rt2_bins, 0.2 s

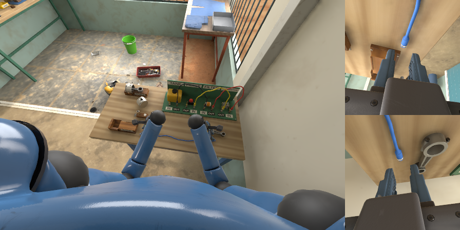R 429 -181 66, 9 -55 -83, 99 12 2, 26. L 404 232 67, 2 48 -88, -100 -5 -5, 26. Base. Camera 97 10 808, 51 7 -85, 14 -99 0

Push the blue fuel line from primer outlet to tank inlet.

0 126 129 128 123 130 130 185 126 131 128 131 131 125 185 128 128 128
